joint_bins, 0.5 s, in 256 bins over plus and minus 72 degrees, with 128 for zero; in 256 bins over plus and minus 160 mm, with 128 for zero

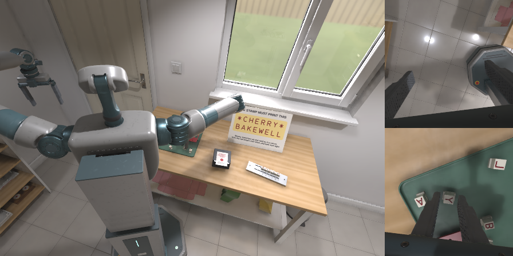R joints 81 60 -122 125 -119 62 129, 415 -330 44, 0 0 -100, 83 56 0, 32. L joints -18 123 24 112 120 -81 32, 475 440 457, 0 0 -100, 0 -100 0, 128. Torso joints 795. Base. Camera -543 -174 1112, 72 -16 -67, -18 -98 4

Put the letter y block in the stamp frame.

126 127 128 127 127 127 128 63 128 128 128 128 128 128 128 255 128 128 128 128
